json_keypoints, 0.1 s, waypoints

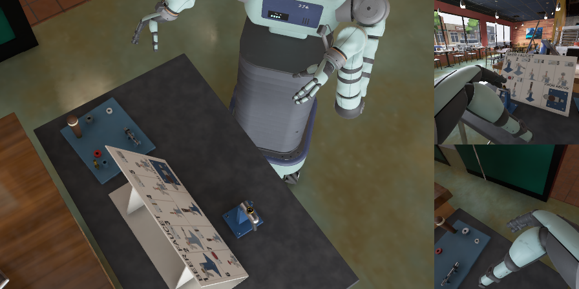R 357 -409 231, 74 -6 -66, -40 -83 -38, 81, tips 13 -10 103, 18 89 104, 3 90 105. L 431 61 287, 29 -72 -63, -95 -16 -26, 81, tips 13 10 103, 18 -89 104, 3 -89 105. Base. Camera 1290 28 1522, -45 -10 -89, -24 97 2
{"right": {"points": [267.4, -401.3, 310.5, 377.0, -366.6, 249.6, 336.5, -450.5, 211.8], "thumb": [12.6, -10.3, 103.3], "index": [17.8, 89.0, 104.3], "middle": [3.4, 89.6, 105.3]}, "left": {"points": [396.3, 148.3, 361.8, 383.3, 53.6, 273.6, 479.1, 69.2, 300.0], "thumb": [12.7, 10.3, 103.3], "index": [17.8, -89.0, 104.3], "middle": [3.4, -89.4, 105.3]}, "base": [0.0, 0.0, 0.000]}

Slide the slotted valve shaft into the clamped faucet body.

{"right": {"points": [267.8, -399.9, 310.8, 377.4, -365.3, 249.9, 336.8, -449.3, 212.2]}, "left": {"points": [396.8, 150.0, 361.4, 383.8, 55.1, 273.3, 479.6, 70.8, 299.7]}, "base": [87.9, 80.8, -0.129]}
